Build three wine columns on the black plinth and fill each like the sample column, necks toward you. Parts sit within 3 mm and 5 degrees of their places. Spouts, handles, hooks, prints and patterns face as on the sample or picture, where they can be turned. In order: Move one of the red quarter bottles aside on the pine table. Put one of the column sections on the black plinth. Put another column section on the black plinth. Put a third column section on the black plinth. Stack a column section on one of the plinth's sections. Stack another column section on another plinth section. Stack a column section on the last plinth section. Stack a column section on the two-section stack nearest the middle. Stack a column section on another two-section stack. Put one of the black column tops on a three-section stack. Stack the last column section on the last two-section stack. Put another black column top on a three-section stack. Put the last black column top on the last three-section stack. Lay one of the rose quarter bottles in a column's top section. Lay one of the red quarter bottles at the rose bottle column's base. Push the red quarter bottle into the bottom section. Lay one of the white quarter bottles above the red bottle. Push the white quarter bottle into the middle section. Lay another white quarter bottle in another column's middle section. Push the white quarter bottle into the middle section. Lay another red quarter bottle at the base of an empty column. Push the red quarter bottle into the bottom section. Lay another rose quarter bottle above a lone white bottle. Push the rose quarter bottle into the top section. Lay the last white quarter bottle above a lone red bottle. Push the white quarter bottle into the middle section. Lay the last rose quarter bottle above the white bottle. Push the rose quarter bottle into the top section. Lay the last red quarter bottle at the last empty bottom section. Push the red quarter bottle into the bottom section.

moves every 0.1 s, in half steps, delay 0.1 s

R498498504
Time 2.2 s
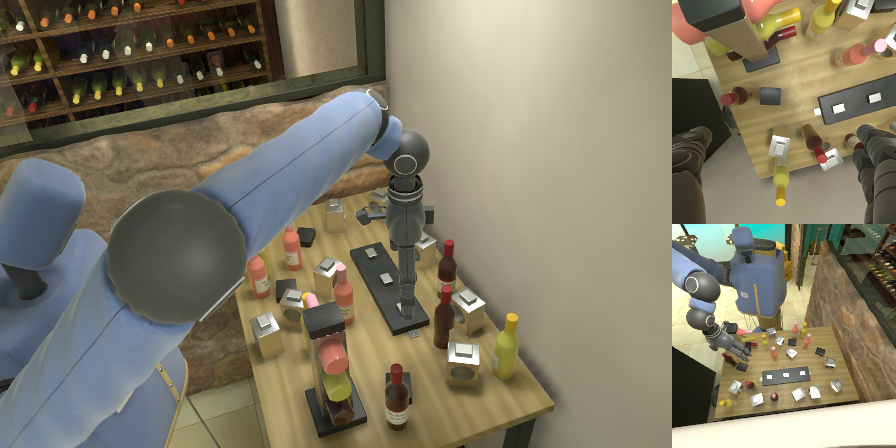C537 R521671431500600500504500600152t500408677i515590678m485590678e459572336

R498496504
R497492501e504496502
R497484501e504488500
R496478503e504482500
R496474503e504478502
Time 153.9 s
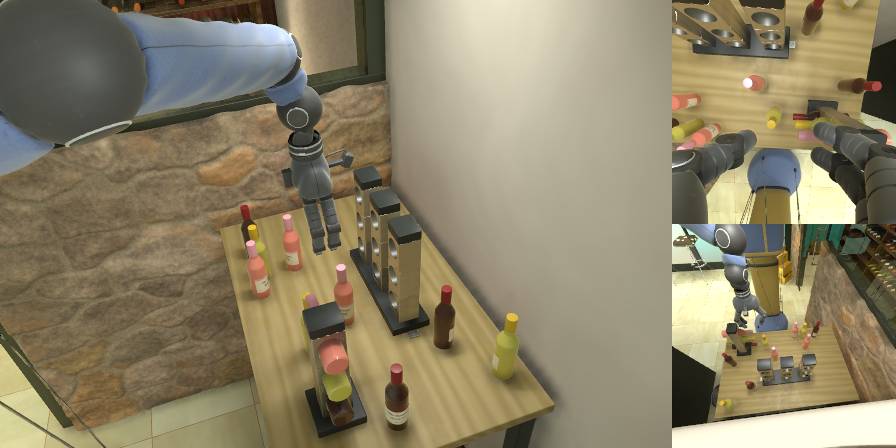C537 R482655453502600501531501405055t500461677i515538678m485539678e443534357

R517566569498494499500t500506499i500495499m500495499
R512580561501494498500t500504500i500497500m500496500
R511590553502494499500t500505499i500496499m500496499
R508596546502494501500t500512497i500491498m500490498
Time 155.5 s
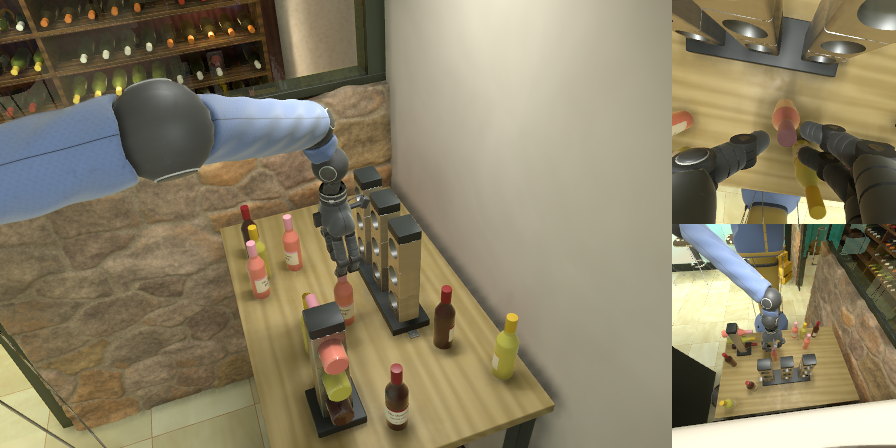C537 R488702476500600500541500409028t500475677i515525678m485525678e443567386

R496538499t500505500i500495500m500495500
R496528501t500505500i500495500m500495500
R498518501t500505500i500495500m500495500
R496510501t500505500i500495500m500495500
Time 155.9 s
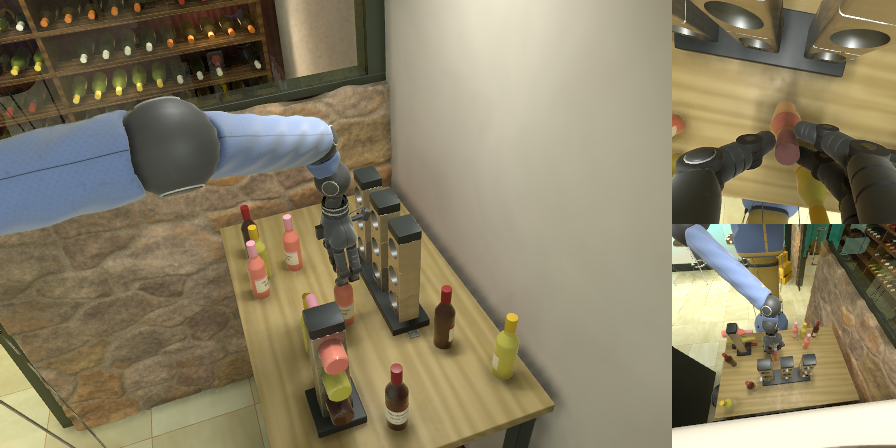C537 R488710476500600501541501409016t500481677i515519678m485519678e443572388

Rt500503498i500498499m500498499
Rt500510495i500493497m500493497
Rt500517492i500487495m500487495
R498500499t500519491i500486494m500486494
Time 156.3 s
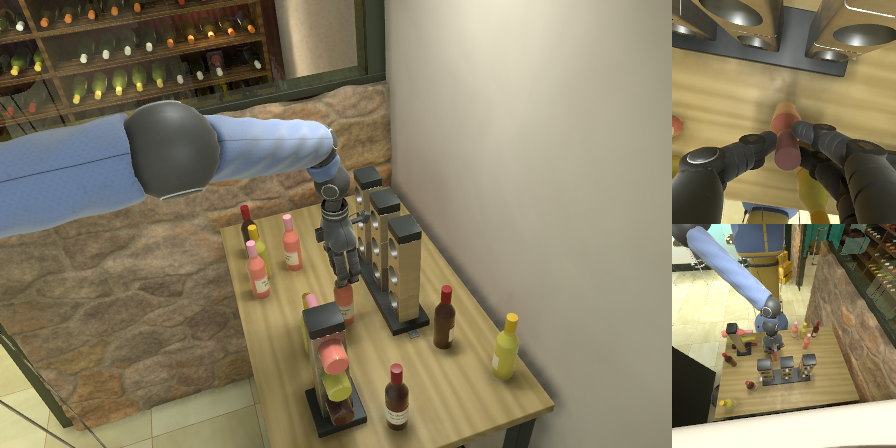C537 R488711476500600501541501409012t500483676i515517677m485518677e443573388

Ri500487495m500486495
hold
R498496499t500518492
R498488501501500496500
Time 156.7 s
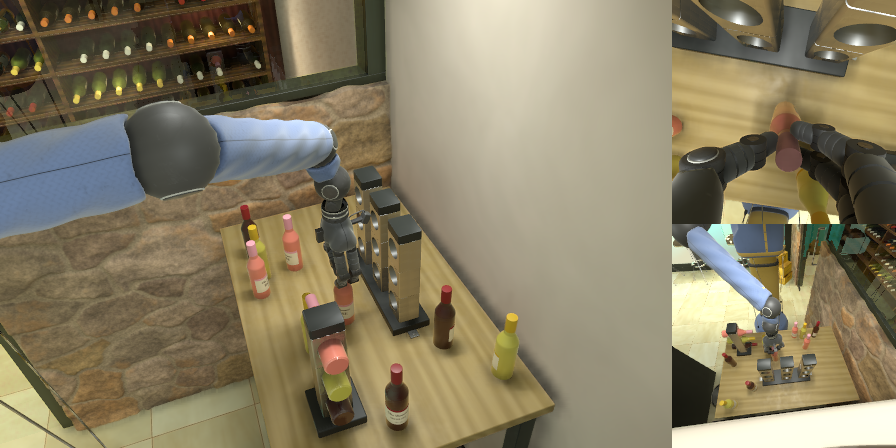C537 R488711476500600501541501409010t500484675i515516677m485517677e443573387

R496478501502502492500t500516494i500489496m500488496
R491474502506506487500t500513495i500491496m500490496
R485478502512510480500t500515494i500489496m500488496e511480459
R481480503517512476500t500517493i500487495m500486495e514486448
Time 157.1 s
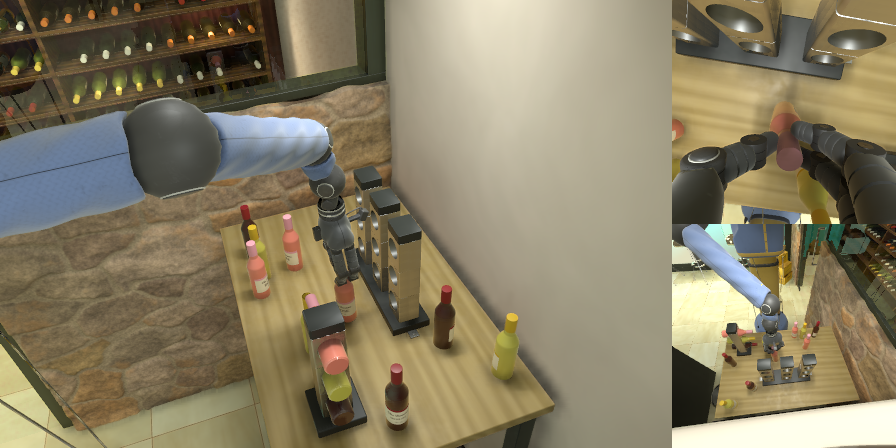C537 R487708476507600504538501408011t500484676i515516677m485518678e445568381

R477476508522512473500t500518492i500486494m500485494e514490440
R475480510524512473500t500518492i500485494
R471486509523512475500
R473482509525512476500
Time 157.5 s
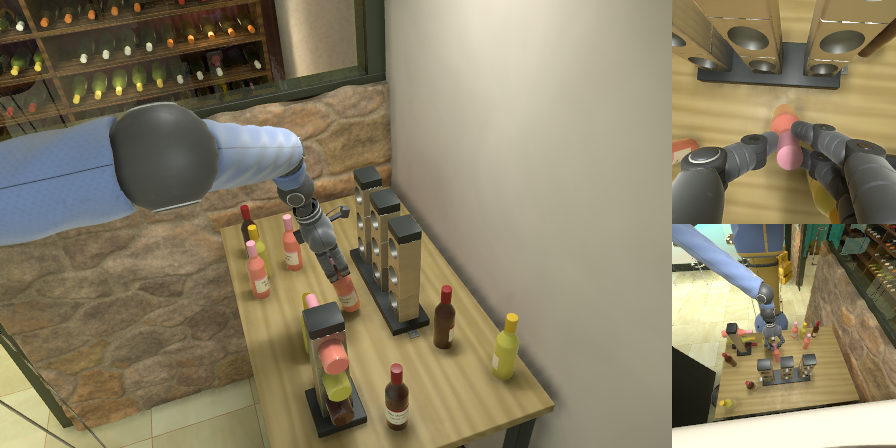C537 R483705478528594518530509405010t500484676i515516678m485517677e447566368

R470484511527512476500
R469484508527512476500
R468484510525510476500
R470484511526510474500
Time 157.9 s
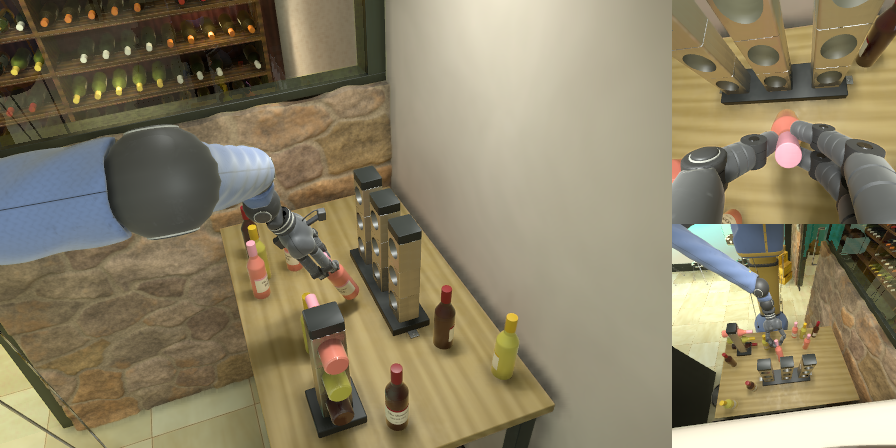C537 R478702480546583532524523406010t500484676i515516678m485517677e449569360

R470482511528512474500
R471482509528514474500
R473482509526514474500
R472482511524514473500
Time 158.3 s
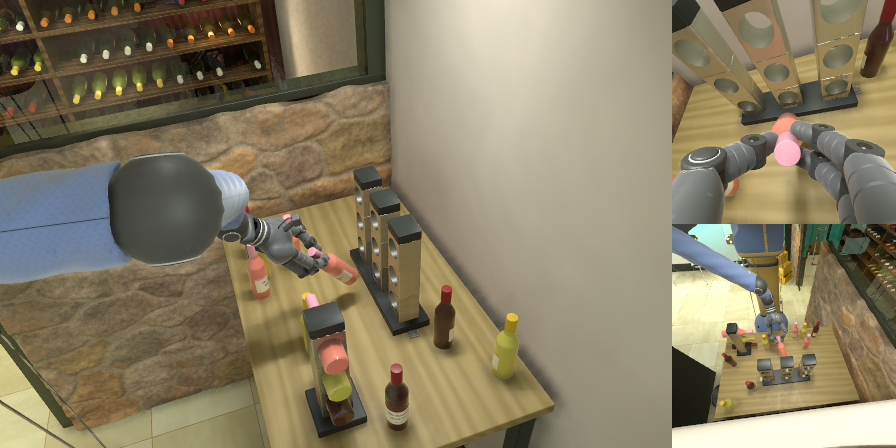C537 R472698482563566541520537409010t500484676i515516678m485517677e449576358

R472482511524514473500
R475482510526514474500
R477480510526514474500
R478482511524516473500
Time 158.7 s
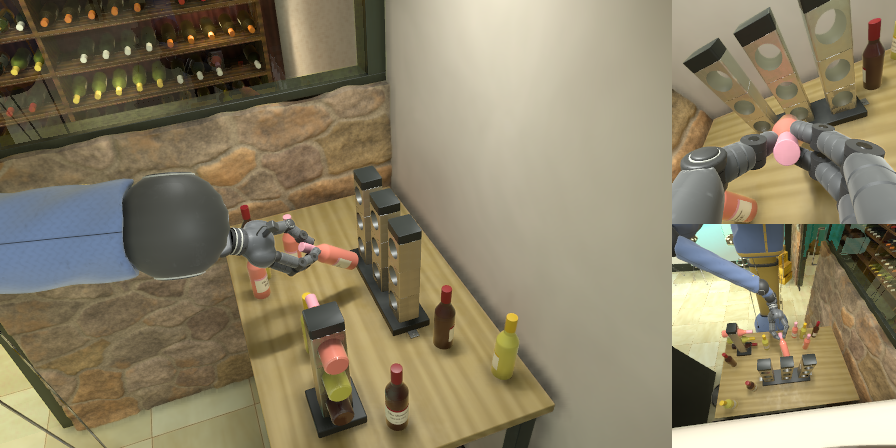C537 R468695484577546543518549415010t500484676i515516678m485517677e448582363

R480482511522518471500
R485484510522520471500
R489486509522520473500
R492490508522518473500
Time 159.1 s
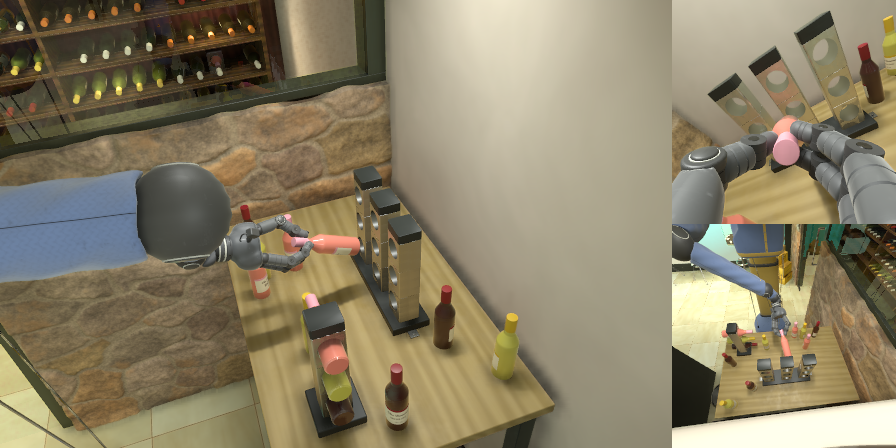C537 R465691485590524537517559421010t500484676i515516678m485517676e445587376

R496492507522518473500
R500492508522514473500
R502496507521510477500t500519491m500486496
R508494508515506483500
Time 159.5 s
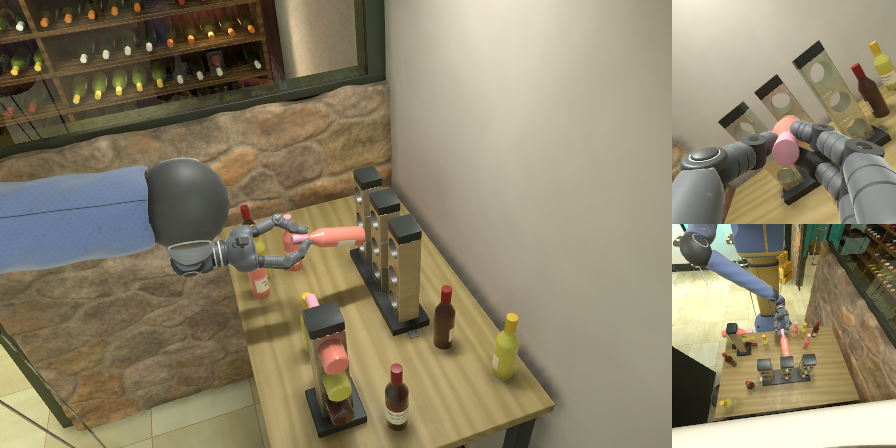C537 R465690486596502529520568429010t500483676i515515678m485517676e441592390

R512496508509502490500
R510496503
R501496502502500494500
R498496501501502496500
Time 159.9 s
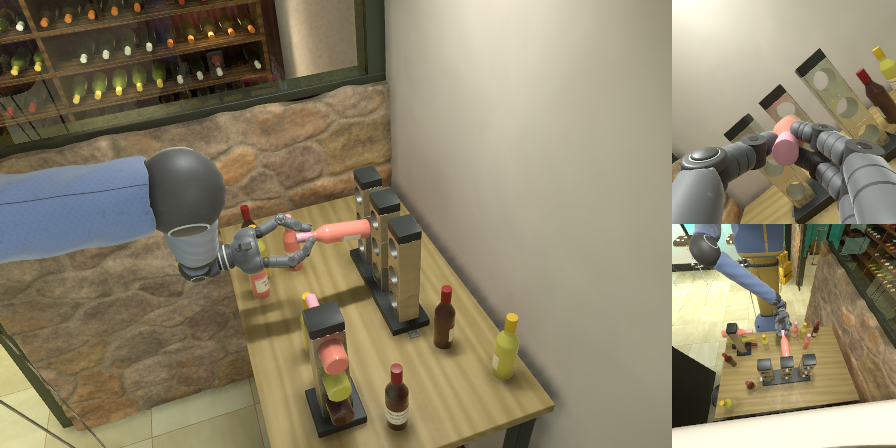C537 R468690487596496527522571433010t500483676i515515678m485517676e439592394

hold
R498496501501500496500
hold
hold
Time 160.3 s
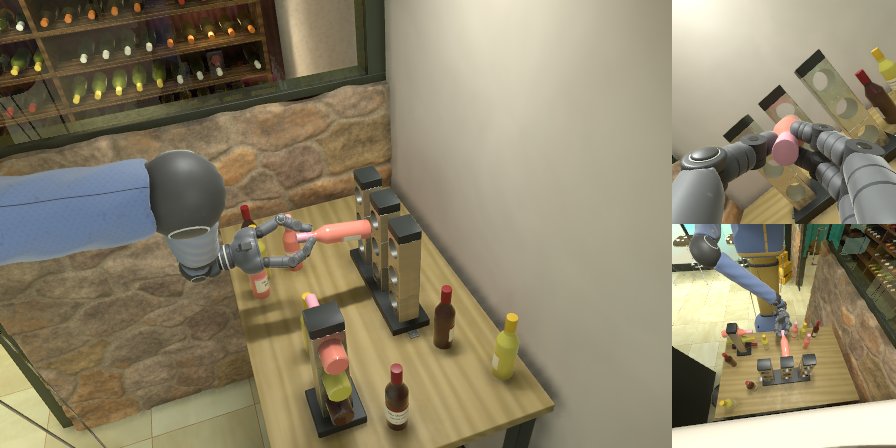C537 R468690487596495527522571433010t500483676i515515678m485517676e439593394

hold
hold
R496496499501500496500
R497496497
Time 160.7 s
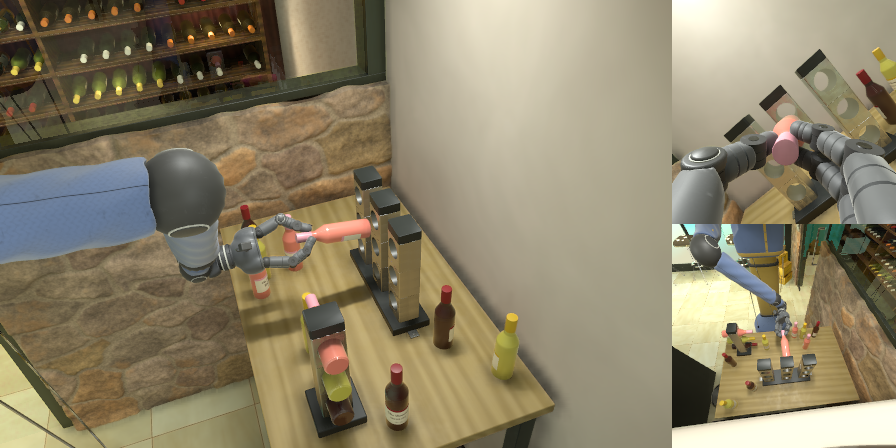C537 R468690487596495527522571433010t500483676i515515678m485517676e439593394

hold
Rt500520491m500487497
hold
hold
R498498501504502486500
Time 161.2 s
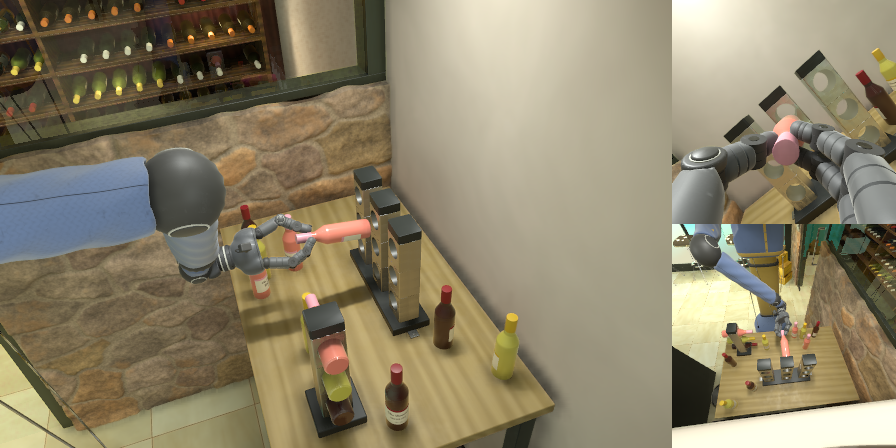C537 R468690487596495527522571433010t500484676i515516678m485518677e439592394

R498500501506504479500
R497500505508504477500
R497498505508504479500e480532528
R497496503504504485500
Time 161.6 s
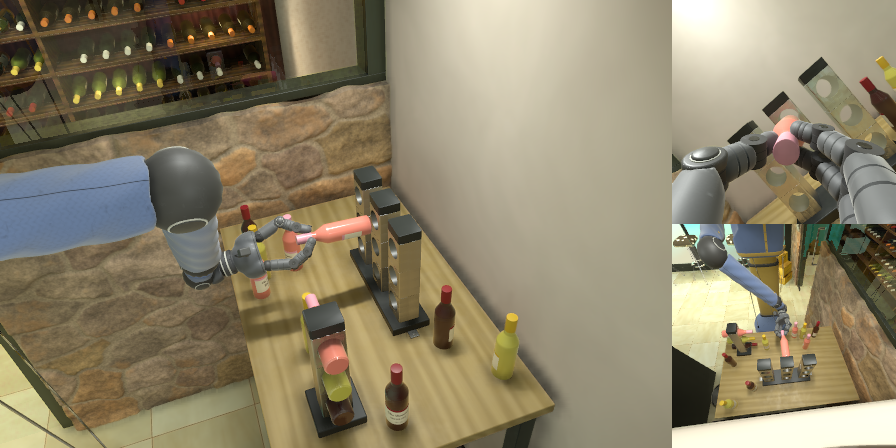C537 R468690487595482524529571436010t500484677i515516678m485518677e436597401

R498496499502502492500
R498496499
hold
hold
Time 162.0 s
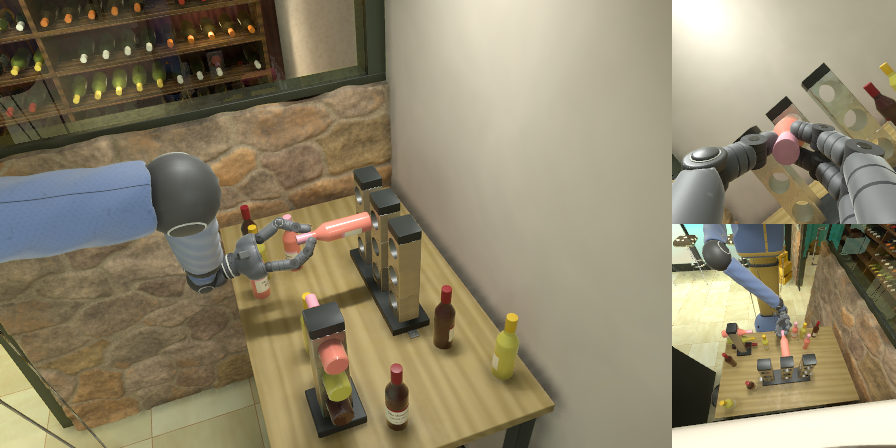C537 R468690487595479523531570436010t500484677i515516678m485518677e435598402

R501496502
R508496502
R510494503
R508494502
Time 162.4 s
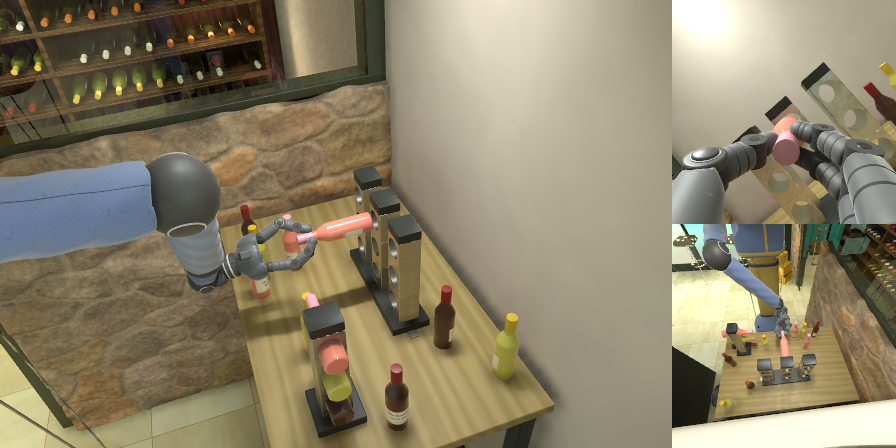C537 R469690487595479523531570436010t500484677i515516678m485518677e435598402

R510494503501500498500
R509496505
R509494505
R507496506
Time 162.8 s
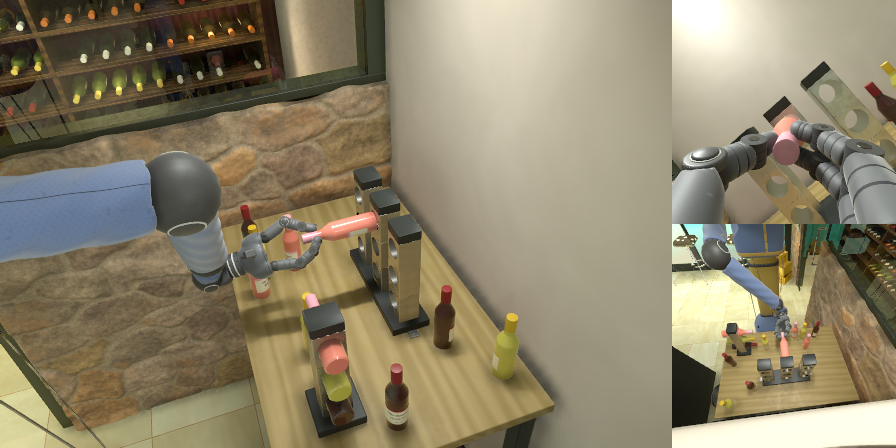C537 R472690488595480523531571436010t500484677i515516678m485518677e435598401

R507496504
R503496503t500520490i500485493m500487497
hold
hold
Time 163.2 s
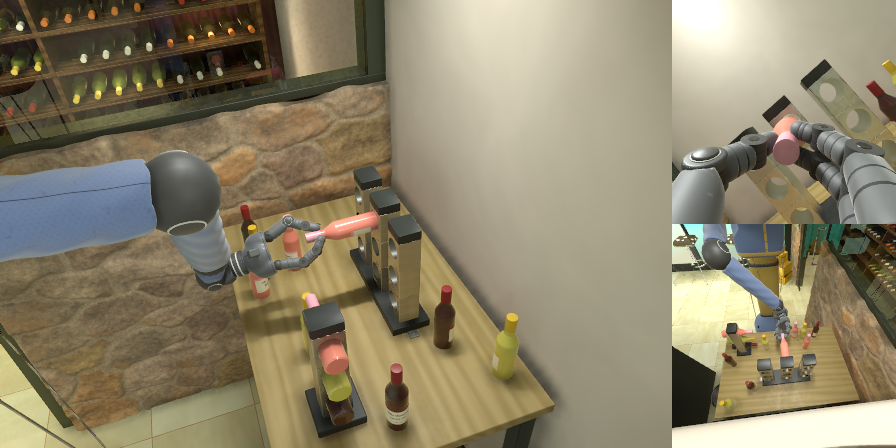C537 R473690488595480523531571436010t500484676i515516678m485518677e435598402

hold
R509494505
R522494510
R536494514
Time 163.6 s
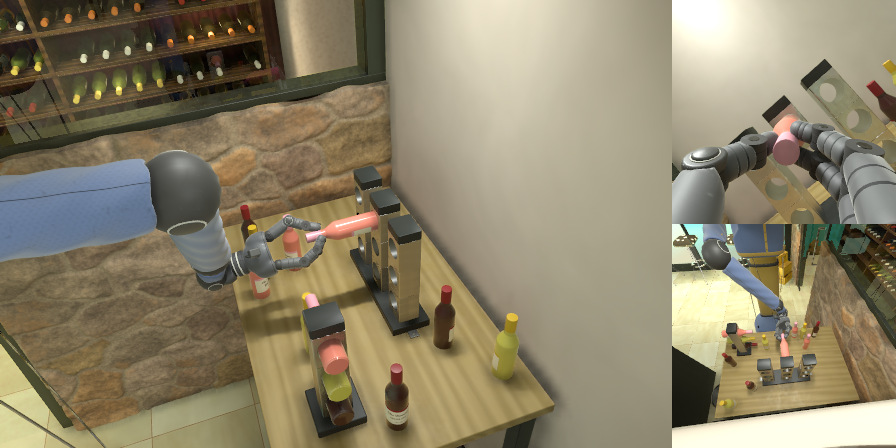C537 R475690489595480523531571436010t500484676i515516678m485518677e435597402

R543496516
R549496517
R549496517
R545494518
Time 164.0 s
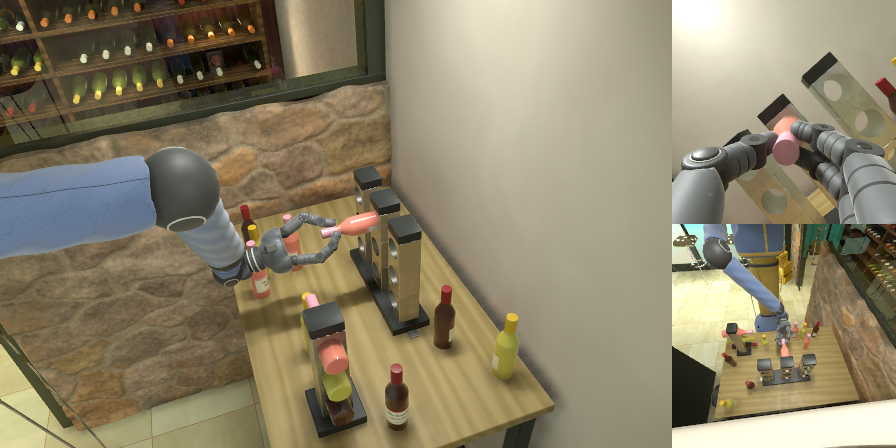C537 R486690492595479523531570436010t500484676i515516678m485518677e434597404

R539494517
R528496512
R519496507
hold
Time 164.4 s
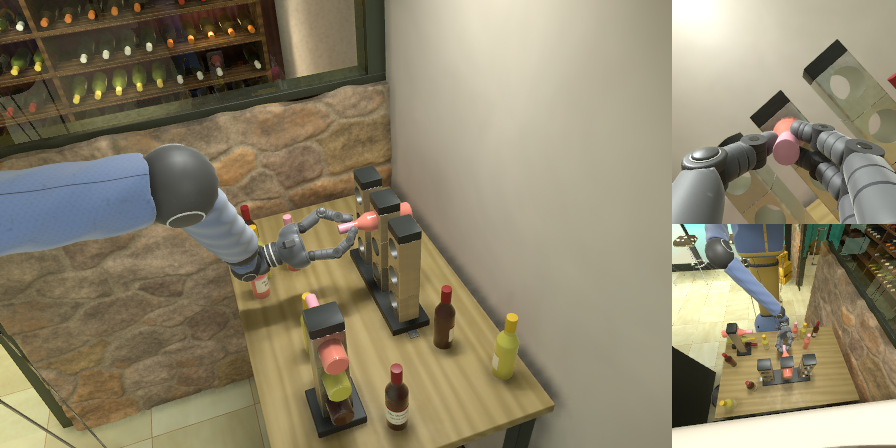C537 R494690495595479523531571436010t500484676i515516678m485518677e434597405

R499494502m500488498
hold
hold
R498498501500500500500t500510496i500492497m500494499
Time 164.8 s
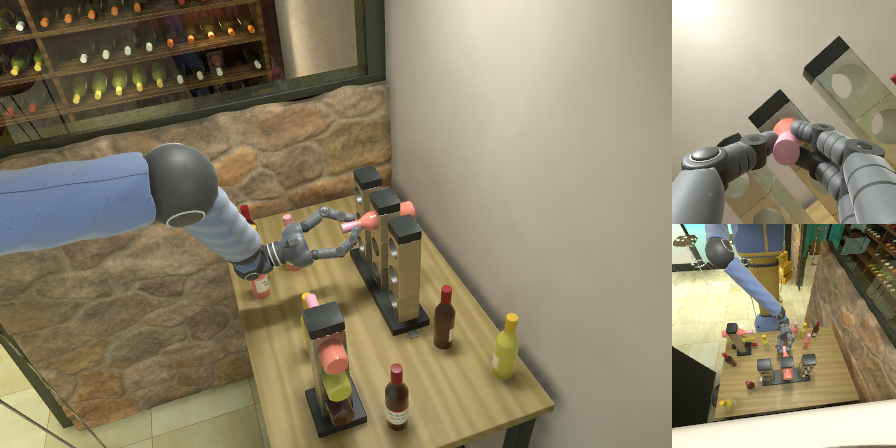C537 R495690495595480523531571436010t500484676i515516678m485518677e434597405

R498500501t500501500i500499500m500499500
Rt500499500i500502500m500502500
R496498501t500498500i500503500m500503500
Rt500497499i500504499m500504500
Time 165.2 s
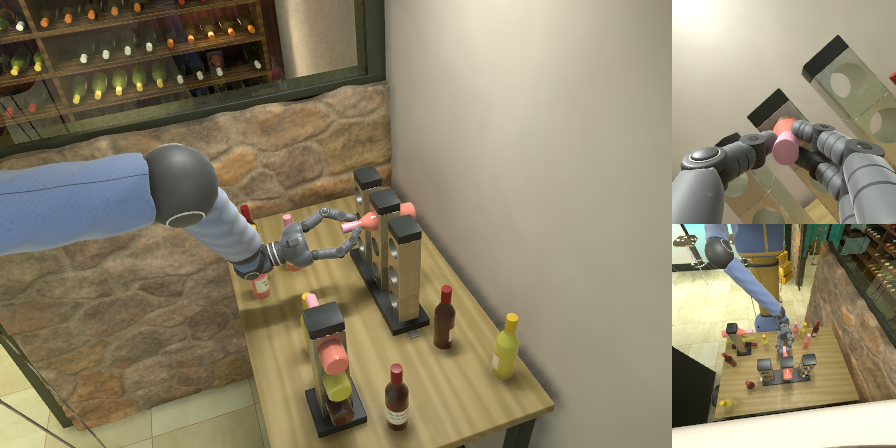C537 R495690495595480523530571436014t500482677i515518678m485519677e434597405

Rt500491499i500508499m500509500
Rt500493500m500509501
R485498496t500492500i500508500m500510501
R461498490t500487500i500513500m500514501
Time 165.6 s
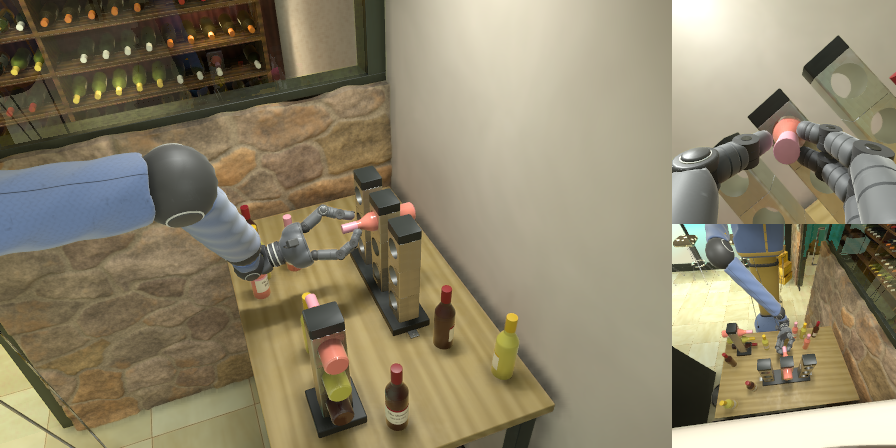C537 R494690495595480523531571436029t500474677i515525677m485527677e434597405

R456496488499498502500t500480500i500519501m500520501
R463496490503498505500t500482500i500517500m500516500
R476494489509498511500m500508500
R483492487514496518500t500496500
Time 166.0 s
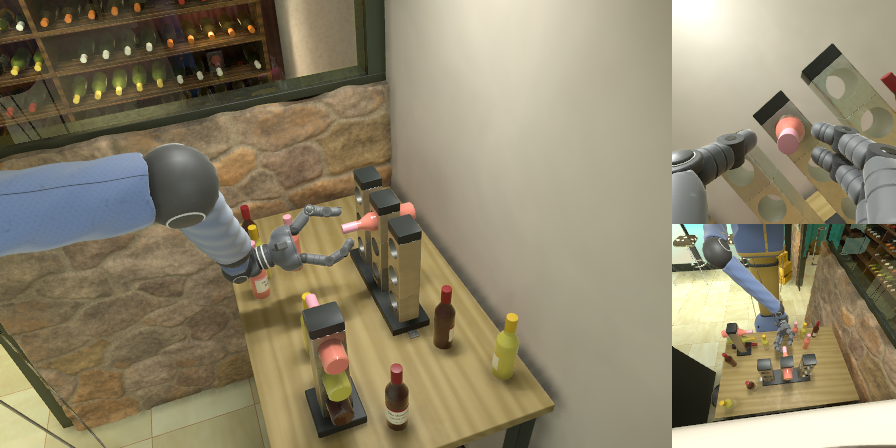C537 R487690493596483524529573438069t500454677i515544678m485546678e436595401

R493486479518496524500
R501480473524496525500
R514476464526498526500
R521476462527502524500
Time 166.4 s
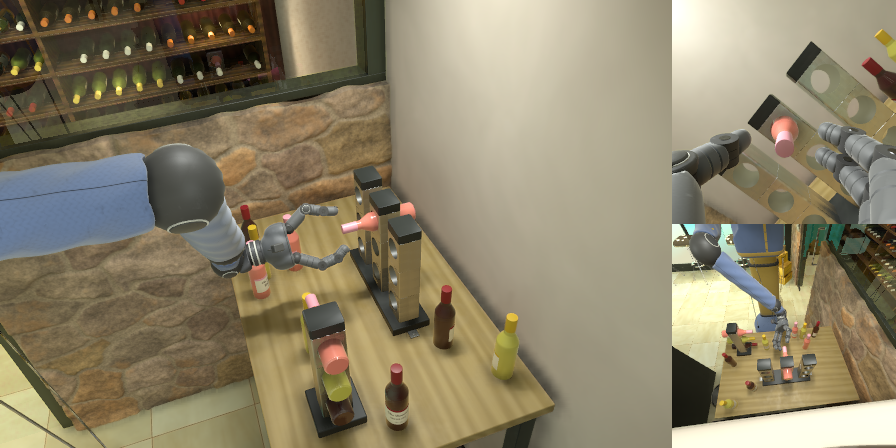C537 R486688487597496525516586451072t500452677i515547678m485547678e442588389

R528476458527504524500
R533478455527502524500
R537478454527502524500
R537480454525504523500
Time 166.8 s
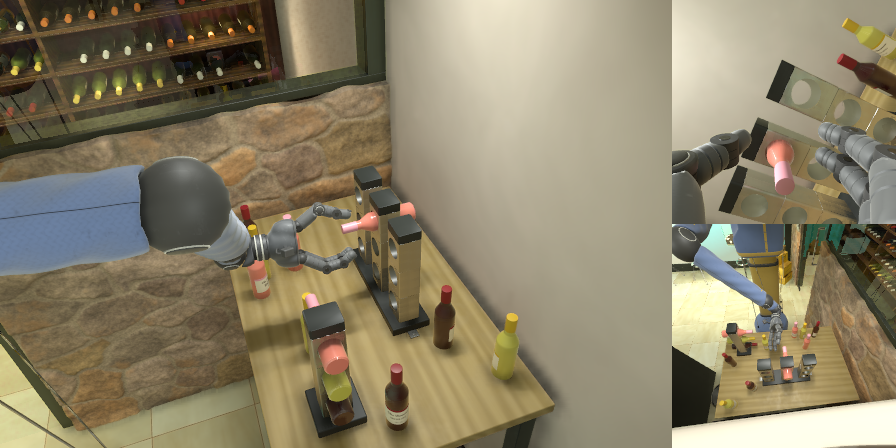C537 R494684477597510523498595470072t500452677i515547678m485547678e447584369

R540482451524504525500e515510382
R542484451524504527500e509526376
R542486451524504527500e502534376
R543488456524504525500e494548378
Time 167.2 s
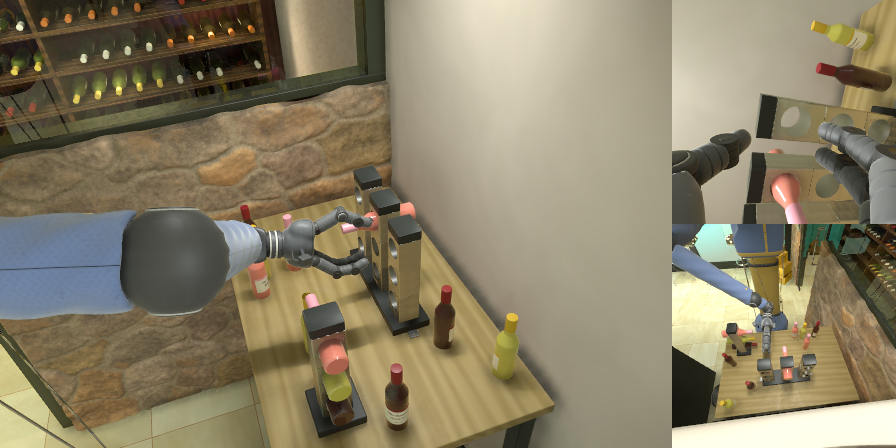C537 R503681467594525522477597488072t500452677i515547678m485547678e449590342

R543492456524504527500e486558384
R545492456524502527500e479558395
R544492458524504527500e475558408
R544496460524504527500e475552425
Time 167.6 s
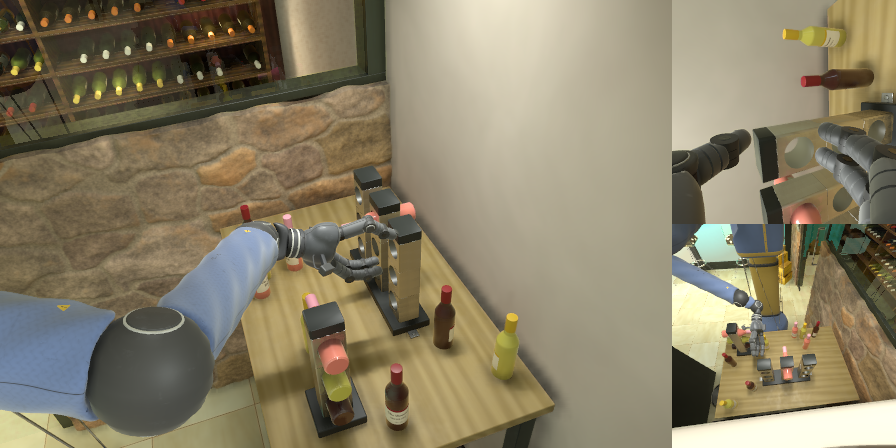C537 R514680457588540525457590507072t500452677i515547678m485547678e445604319

R545498464522504527500e477546440
R544502466522504527500e479538455
R543504470521506529500e484528467
R542504474523506529500e488520476
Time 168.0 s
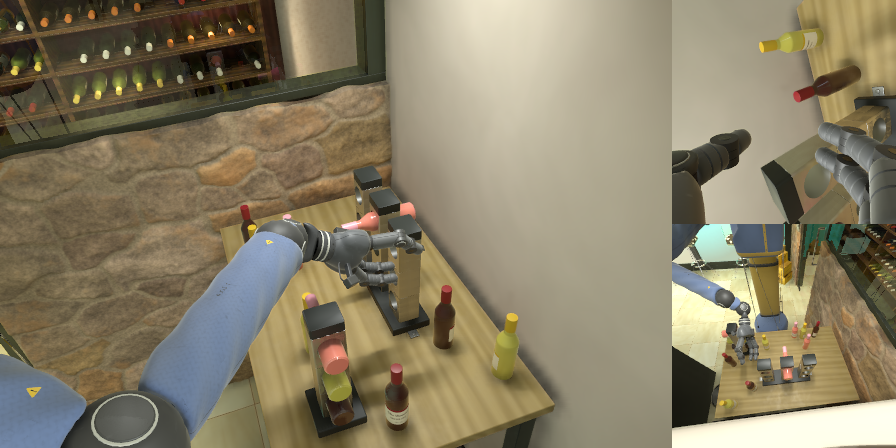C537 R524681449579553529440576523072t500452677i515547678m485547678e440612308

R540508482523506529500
R539512488522506527500
R537516493522506527500
R535520499524508527500
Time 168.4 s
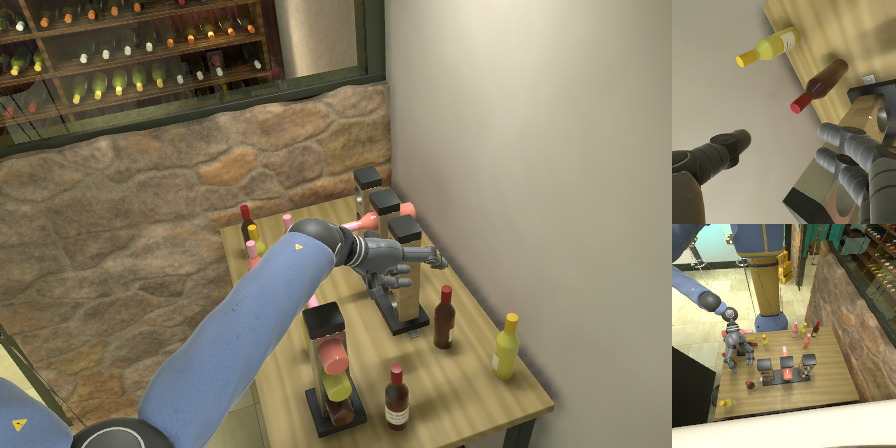C537 R533684445568564536427557538072t500452677i515547678m485547678e439616307

R536520506524508525500
R532526511524508525500
R529528514524508525500
R526528519524508527500
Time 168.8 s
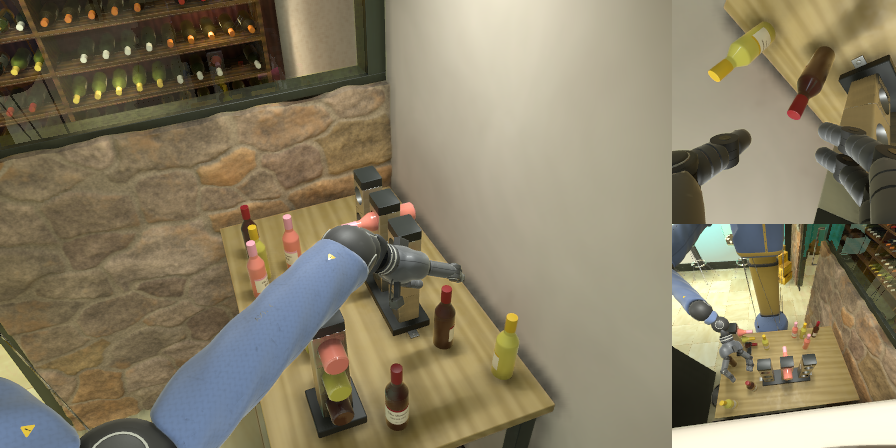C537 R541690446557569545420532551072t500452677i515547678m485547678e438621311

R521528520522510527500
R516526519520510526500
R508520515515510521500
R504514507510508515500
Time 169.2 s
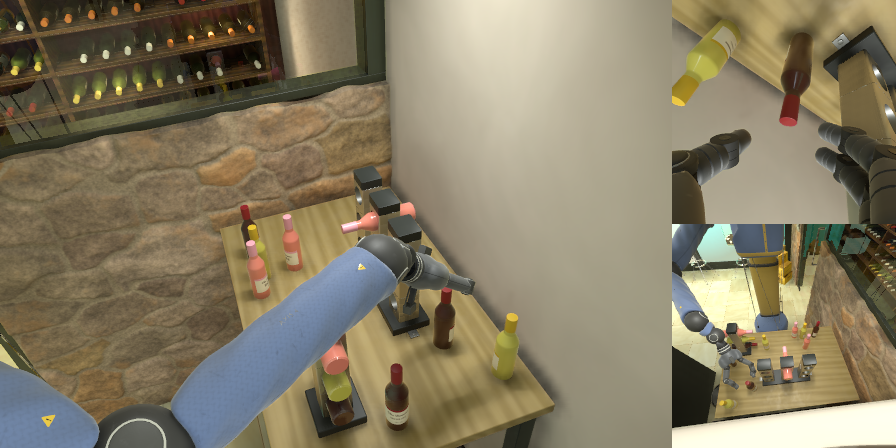C537 R546697450546572553420507560072t500452677i515547678m485547678e438626319

R499508504506504510500
hold
hold
hold
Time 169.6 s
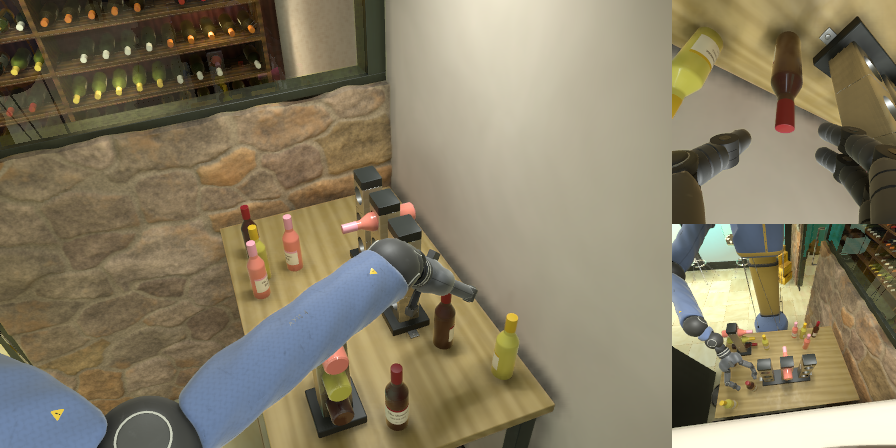C537 R546699451543573554422500562072t500452677i515547678m485547678e438626321

hold
hold
R497494503
hold
R498496501
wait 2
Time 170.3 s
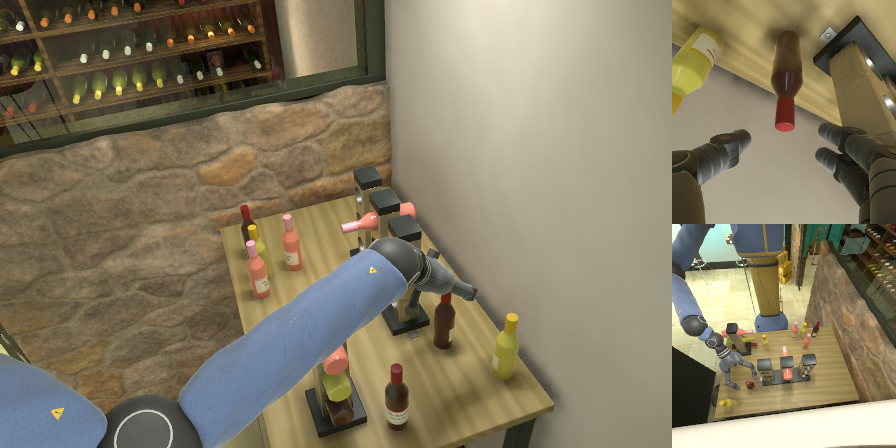C537 R546699451543573554422500562072t500452677i515547678m485547678e438626321

R496518501t500505500i500495500m500495500
R496540499498500499500
R496560499t500505500i500495500m500495500
R498568499500502500500t500505500i500495500m500495500
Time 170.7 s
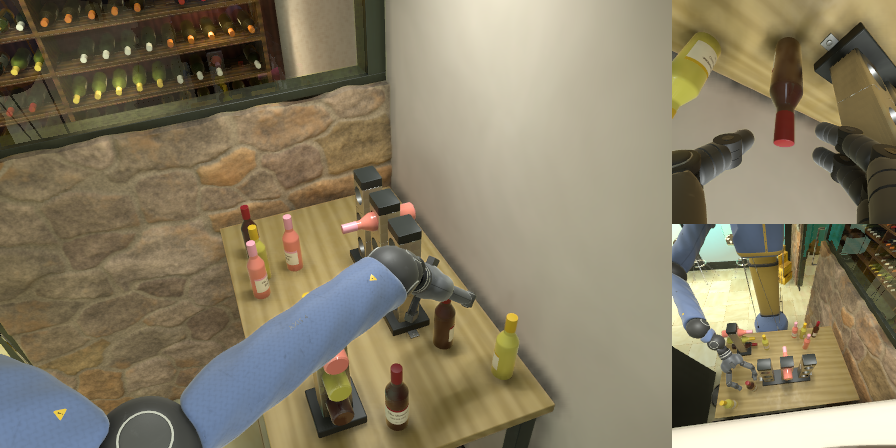C537 R546707451543573553422500562063t500457677i515542678m485543678e437630322

R496572501t500505500i500495500m500495500
R496566501t500505500i500495500m500495500
R498550499t500505500i500495500m500495500
R496536501t500505500i500495500m500495500
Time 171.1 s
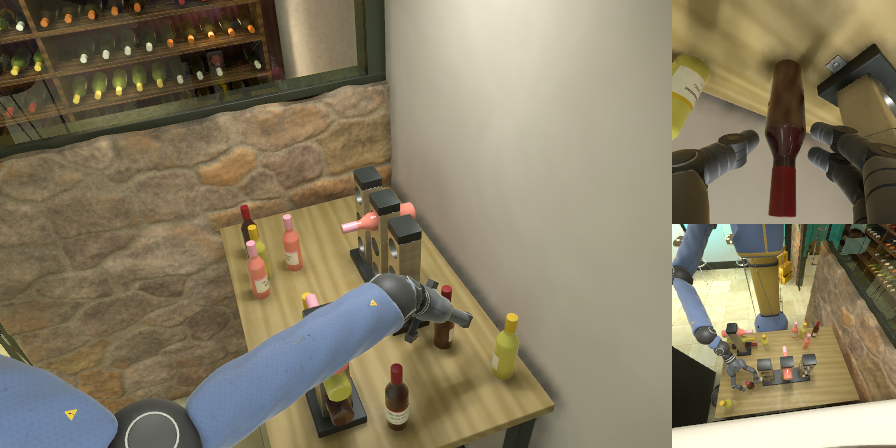C537 R546722451543573553422500563052t500463677i515537678m485537678e435636326

R498520501t500505500i500495500m500494500
R496512501t500506500i500495500m500494500
Rt500502500i500496500m500494500
Ri500500501m500499499
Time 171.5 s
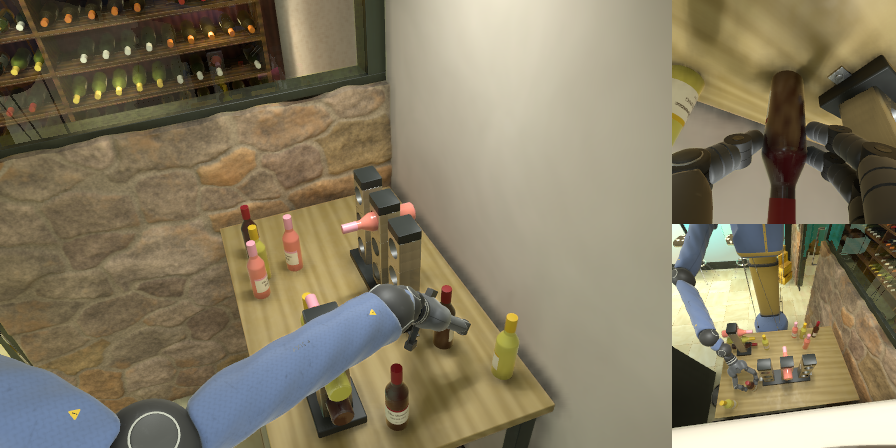C537 R546725451543573553422500563043t500467677i515532678m485532679e434638327

R498502501t500509497i500495499m500494498
Rt500517495i500489497m500488497
Rt500522493i500485496m500484496
Ri500485496
R496498499m500484496e506492508
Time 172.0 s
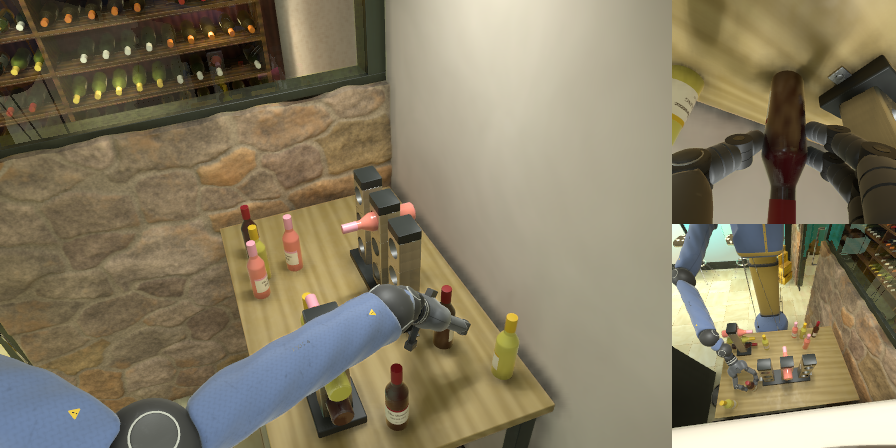C537 R546726451543573553422500563040t500469676i515531678m485531678e434638327

R496488499498498499500i500485496e509486506
R496476499495496497500e508486502
R492468498490490491500
R485466496484484490500
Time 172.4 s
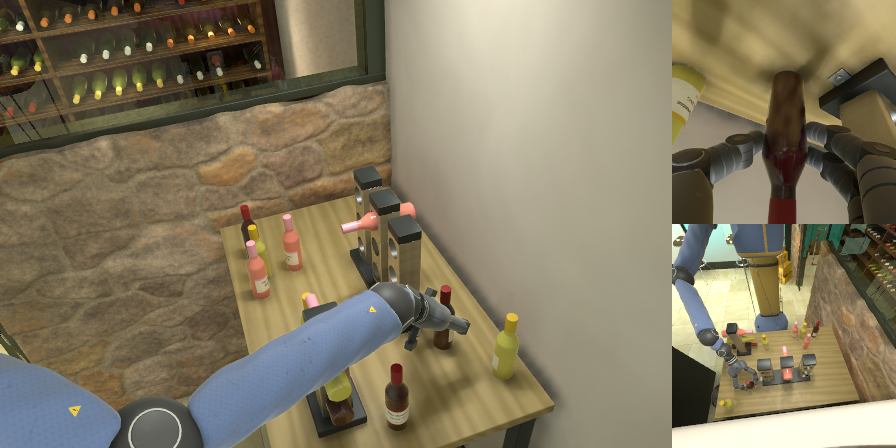C537 R546724451543574552421503561040t500469676i515531678m485531678e436634325

R473466491478480488500
R468464489475476487500
R464468488472476488500
R459470491473476491500
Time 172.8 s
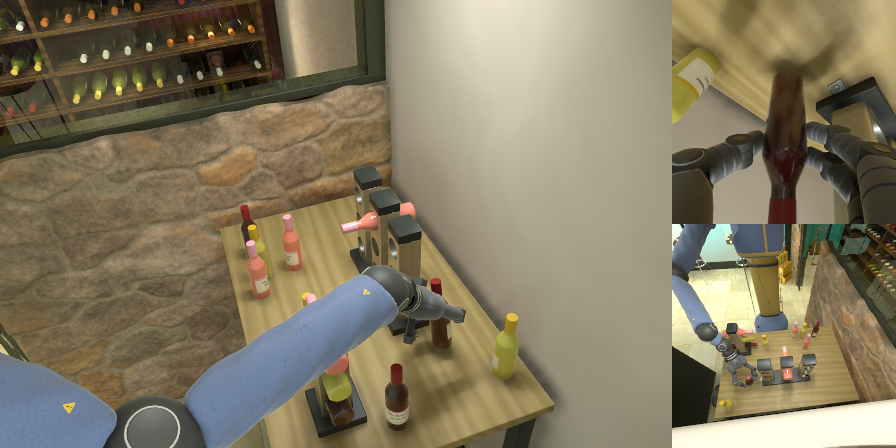C537 R541718448543578546413520546040t500469676i515531678m485531678e438626322

R456472494473476491500
R454472494473476491500
R451470499473476493500
R449468503473476493500
